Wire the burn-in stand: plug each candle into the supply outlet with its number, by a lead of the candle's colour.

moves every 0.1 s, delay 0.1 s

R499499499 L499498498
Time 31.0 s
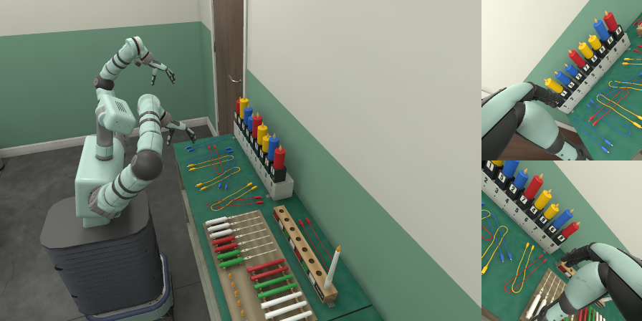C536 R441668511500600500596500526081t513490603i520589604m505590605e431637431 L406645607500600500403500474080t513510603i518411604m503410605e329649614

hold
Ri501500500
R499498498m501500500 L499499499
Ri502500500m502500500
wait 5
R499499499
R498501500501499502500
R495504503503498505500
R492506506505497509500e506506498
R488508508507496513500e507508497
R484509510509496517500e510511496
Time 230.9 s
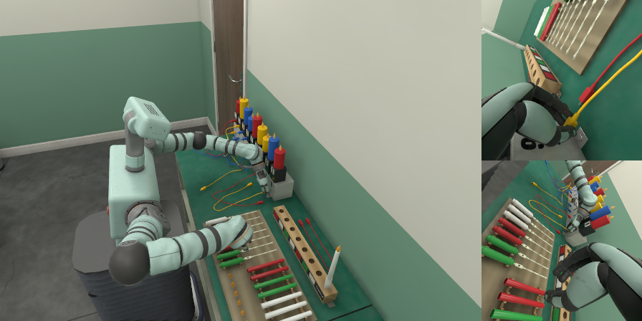C536 R507706413519598497512500599021t513522604i520556605m506556605e440642351 L532754531524597508470499595008t512472604i520451605m505451605e447707573

L503498501m500508496
L503498502500502500500t501483494i498508497
L502498503500504499500m499509496
L502499502500503499500t501480493i498510497
Lt501478491i498511496m498511495
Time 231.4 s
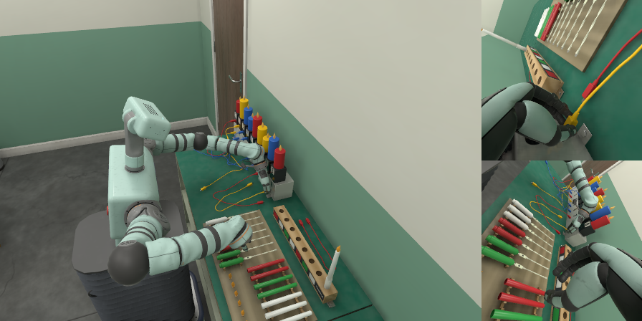C536 R507706413519598497512500599021t513522604i520556605m506556605e440642351 L533754532525597507473500596007t513471604i520451605m506452604e449707571

Lt500478490i498513495
hold
L500499502500501500500t500474487i497515493m500513493
L502498504500503500500t503462477i495521489m500519489
L504498505500505499500t503461475i495522489m499519488
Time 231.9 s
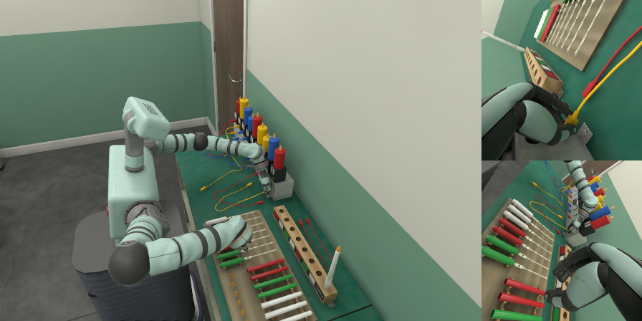C536 R507706413519598497512500599021t513522604i520556605m506556605e441642351 L534754532525597507474500597006t514470604i521451605m505452604e449707570

L504499504501506497500m498520488
L504500505502505495500t502461475i495523488
L505500505501503495500
L506500505
L506500505t503462474
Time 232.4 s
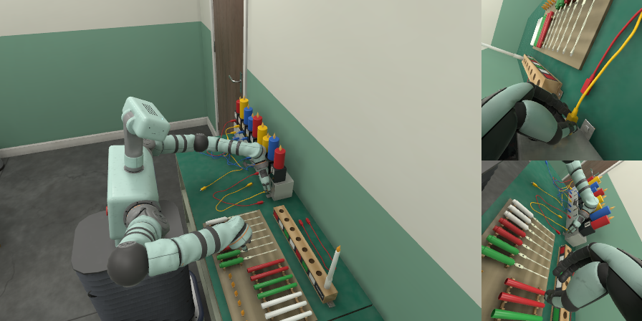C536 R507706413520598497512500599021t513522604i520556605m506556605e441642351 L535754533530595505483500599004t517468604i520450606m505452605e450708569

hold
hold
hold
L499499501
L497498499
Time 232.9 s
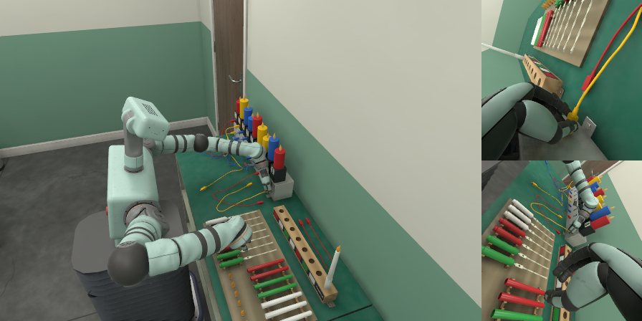C536 R507706413519598497512500599021t513522604i520556605m506556605e441642351 L536754533531595505483500599004t518468604i521450606m505452605e450708569

L497499499
L497498499i495523489
hold
hold
L500498501
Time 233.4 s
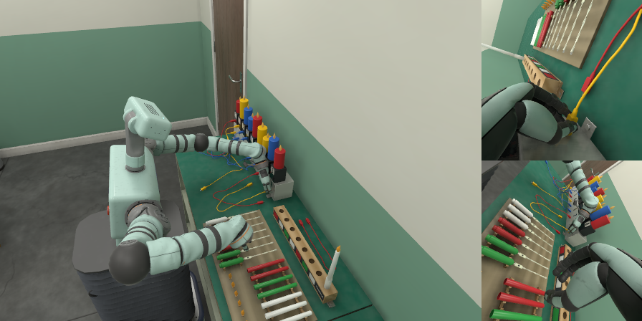C536 R507706413519598497512500599021t513522604i520556605m506556605e440642351 L535754533531595505483500599004t517468604i520450606m505453605e450708570

L503498502
L505498502
L507498503
hold
L506498503500500500500
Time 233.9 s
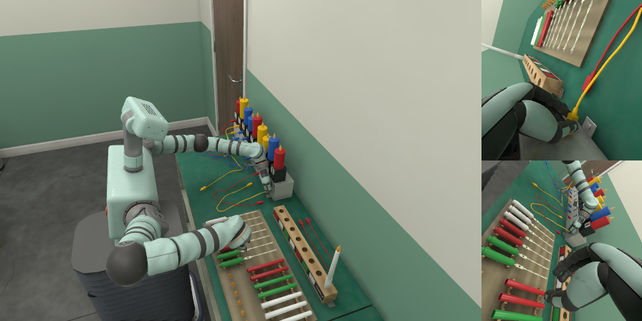C536 R506706413520598497512500599021t513522604i520556605m506556605e441642351 L536754533532595506483500599004t519468603i520450606m505453605e451708568

hold
hold
L501498501
L497498499
hold
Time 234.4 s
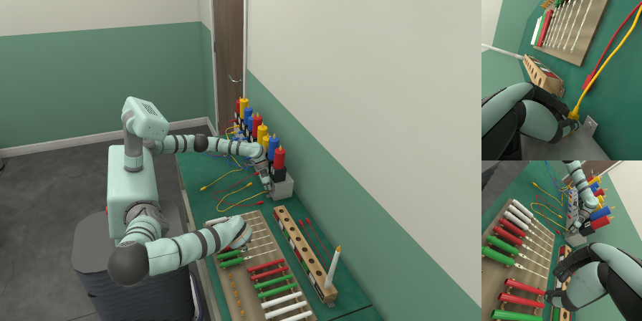C536 R507706413519598497512500599021t513522604i520556605m506556605e441642351 L536753533532594506483500599004t520468603i520450606m505453605e450708568

L498498499
hold
hold
L501499500
L503499502
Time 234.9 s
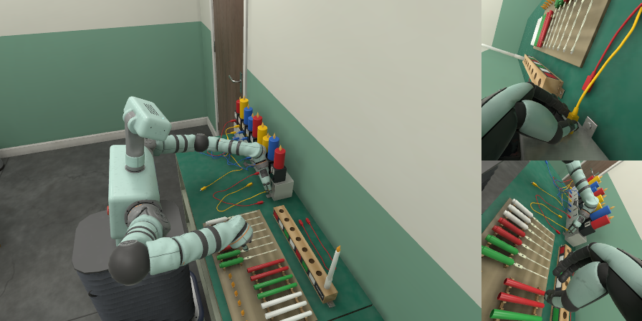C536 R507706413519598497512500599021t513522604i520556605m506556605e440642351 L536754533532595506483500599004t519468603i519450606m505453605e450708569

L506499503
L507499503
L507499503
hold
hold
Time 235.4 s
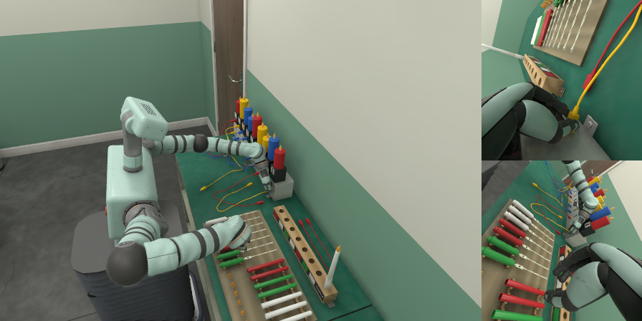C536 R506706413520598497512500599021t513522604i520556605m506556605e441642351 L536754533533594506483500599004t520468603i520450606m505453604e451708568

L502498501
L498498499e500495502
L497499499
hold
L498498499
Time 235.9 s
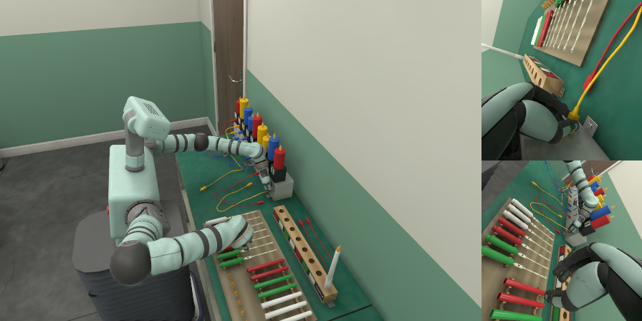C536 R507706413519598497512500599021t513522604i520556605m506556605e441642351 L536753533532595505483500599004t520468603i519450606m505453604e450707570

hold
Lt500469483i497518492m499514492
Lt500489496i499506498m500505498
Lt500501500i501499500m499500500
Lm499499500
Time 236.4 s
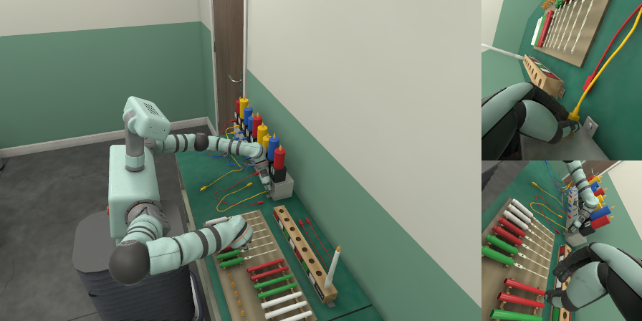C536 R507706413519598497512500599021t513522604i520556605m506556605e440642351 L536753533532595505483500599005t520470604i517450606m506453605e450707570

Lt500501499i501497500m499498499
Lt500501499i501497500m500498500
Lt499504500i500495500m500494500
Lt496505501i501497500
Lt495504501
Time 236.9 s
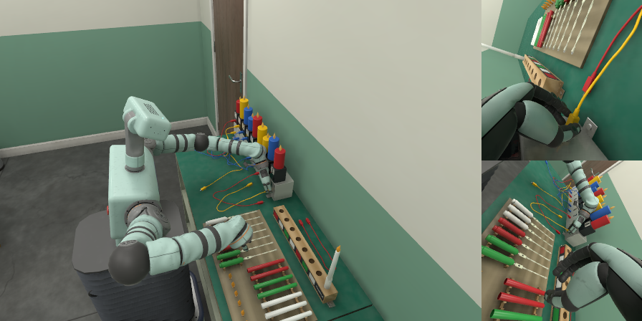C536 R507706413519598497512500599021t513522604i520556605m506556605e440642351 L536753533531595505483500599014t519474604i519445606m505448605e450707569

Lt495502501m501498501
hold
Lt498500500
L498498500t499501500i500499500m500499500
L497495500
L495491500m500499500
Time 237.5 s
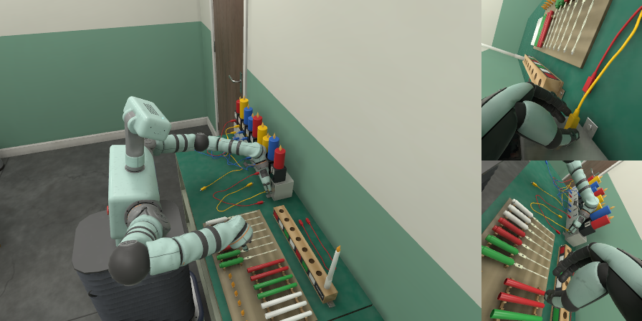C536 R507706413519598497512500599021t513522604i520556605m506556605e440642351 L536753533531595505483500599019t513477605i520444606m506445605e450707569

L490484499500499500500m500499500
L485479498500497500500
L483481501500492501500
L483485503499487501500
L484490505499485501500
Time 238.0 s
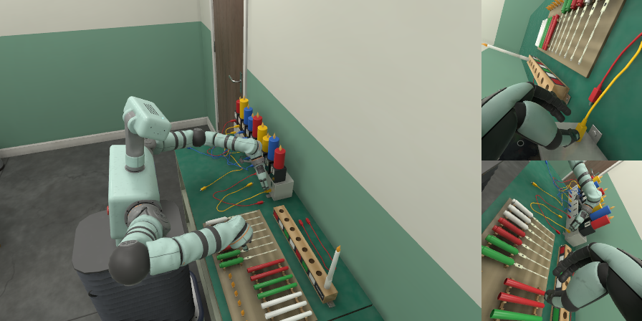C536 R507706413519598497512500599021t513522604i520556605m506556605e440642351 L530746533530595508477499597021t513478605i520444606m506444605e445703576

L485493506499483501500
L486493506499482501500
L486493506499483501500
L486493506499483501500
L486493506499482501500
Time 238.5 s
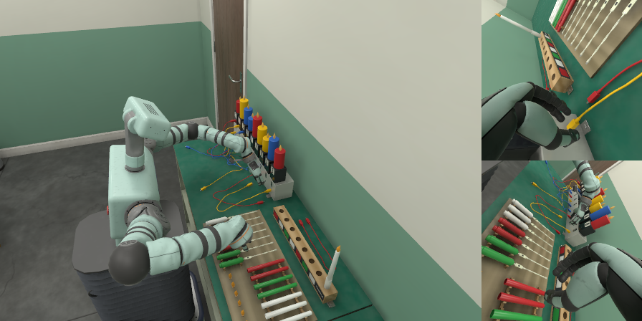C536 R507706413519598497512500599021t513522604i520556605m506556605e440642351 L523742536525595516447500585021t513478605i520444606m506444605e437699585

L487493506499482501500
L487493506499482501500
L487493506499482501500
L486493506499482501500
L486493506499482501500
